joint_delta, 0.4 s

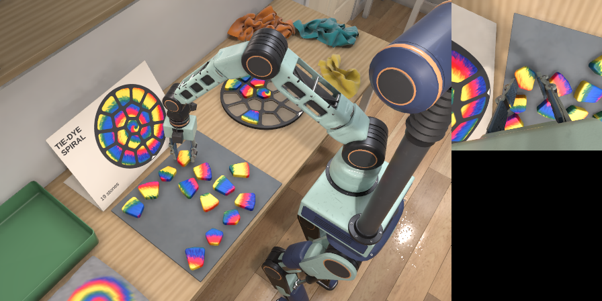R joints -19 47 -3 92 3 40 77, 545 162 42, 0 0 -100, -88 -47 0, 49. Torso joints 375. Base. Camera -95 760 1224, 36 -47 -80, -79 -61 0

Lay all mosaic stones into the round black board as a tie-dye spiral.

R525459515518481521479498 B500500500
